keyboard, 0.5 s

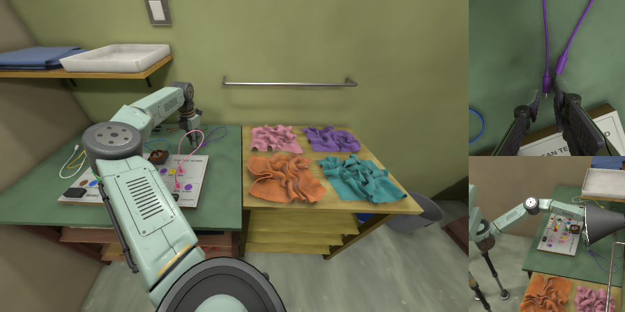R -199 475 602, 0 100 0, 87 0 -48, 20. Base. Camera 519, 0 69 73, 100 0 0

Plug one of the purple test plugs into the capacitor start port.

> d24 r7 w14 i1 e9 l1 z6
